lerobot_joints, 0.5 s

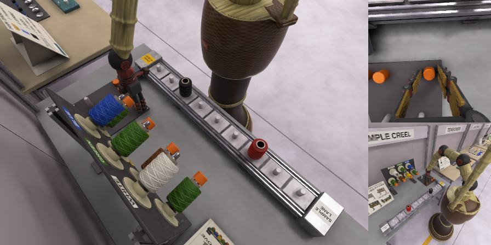R joints -11 44 36 78 0 22 -6, 599 113 25, -1 0 -100, -30 96 0, 48. Torso joints 440. Base. Camera 617 723 820, -19 -47 -86, -91 41 -2
{"j1.pos": -11.1, "j2.pos": 43.8, "j3.pos": 36.2, "j4.pos": 77.9, "j5.pos": 0.0, "j6.pos": 22.4, "j7.pos": -6.0, "grip.pos": 36, "t1.pos": 440.5, "forward.pos": 0.0, "left.pos": 0.0, "turn_left.pos": 0.0}

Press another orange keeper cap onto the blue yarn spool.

{"j1.pos": -11.1, "j2.pos": 43.8, "j3.pos": 36.2, "j4.pos": 77.9, "j5.pos": 0.0, "j6.pos": 22.3, "j7.pos": -6.0, "grip.pos": 13, "t1.pos": 440.5, "forward.pos": -0.1, "left.pos": 0.0, "turn_left.pos": 0.0}
